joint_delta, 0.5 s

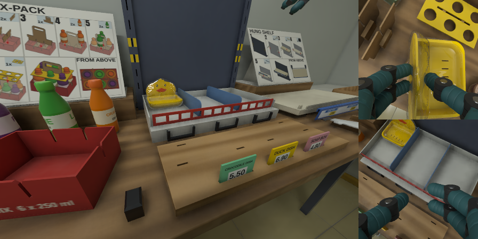R joints 8 96 44 113 -70 83 -92, 434 -370 291, 46 32 -83, 57 -82 0, 23, tips 0 -20 145, 12 19 146, -12 20 146. L joints 98 124 -110 66 -41 55 -118, 327 778 130, 44 5 -90, 39 -91 14, 14, tips 0 16 146, 12 -15 147, -12 -16 147. Torso joints 429. Base. Head -19 26. Camera 190 -29 174, 85 -29 -44, -32 -95 0

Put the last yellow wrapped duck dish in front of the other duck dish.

R500500500500500500500501t500499500i500501500m500500500 L467534677510411621560486t500488495i500508497m500510496 B500500500
